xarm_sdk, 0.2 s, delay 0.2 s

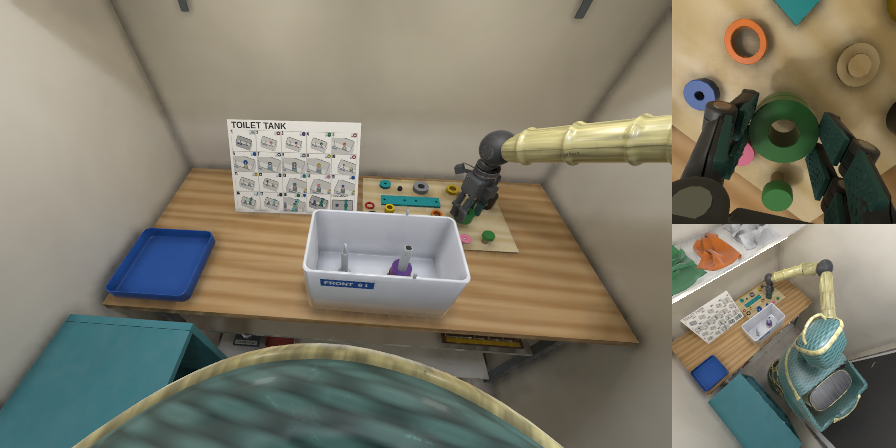R 818 -221 70, 0 0 -100, 63 -77 1, 55. Base. Camera 126 19 704, 63 17 -75, 26 -97 0
arm.set_servo_cartesian([817.8, -221.0, 70.2, 179.6, 0.0, 39.3])
arm.set_gripper_position(417)
base.move(0.0, 0.0, 0.0)

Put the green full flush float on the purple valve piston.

arm.set_servo_cartesian([789.6, -203.3, 160.4, 179.6, 0.1, 39.3])
arm.set_gripper_position(341)
